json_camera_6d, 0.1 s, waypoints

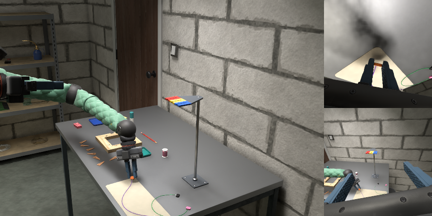R -310 -63 934, 78 -5 62, 63 6 -78, 110. L -133 302 1508, 13 99 -7, 92 -15 -36, 18. Camera 1619, 1 -94 -33
{"right": {"position": [-0.310, -0.063, 0.934], "rotation": [0.001, -0.997, -0.081, 0.626, 0.064, -0.777], "gripper": 0.110}, "left": {"position": [-0.133, 0.302, 1.508], "rotation": [0.361, 0.013, 0.932, 0.923, -0.148, -0.356], "gripper": 0.018}}

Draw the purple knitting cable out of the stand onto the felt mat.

{"right": {"position": [-0.311, -0.063, 0.933], "rotation": [0.000, -0.997, -0.082, 0.626, 0.064, -0.777], "gripper": 0.110}, "left": {"position": [-0.134, 0.301, 1.508], "rotation": [0.362, 0.013, 0.932, 0.923, -0.148, -0.356], "gripper": 0.036}}
